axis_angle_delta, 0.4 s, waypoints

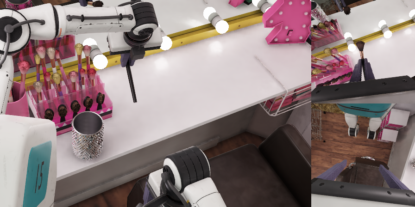R 370 48 156, 0 0 -100, 0 100 0, 128. L 531 539 149, 12 39 -91, 97 -23 4, 11. Camera 72 -233 1024, 40 52 -76, 87 -48 12

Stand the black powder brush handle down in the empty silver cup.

right position: 0.0 0.0 0.0; rotation: 0.18 -0.97 -0.17 0.1
left position: -10.4 -5.0 8.4; rotation: 0.96 -0.21 -0.20 24.2; gripper: 0.0
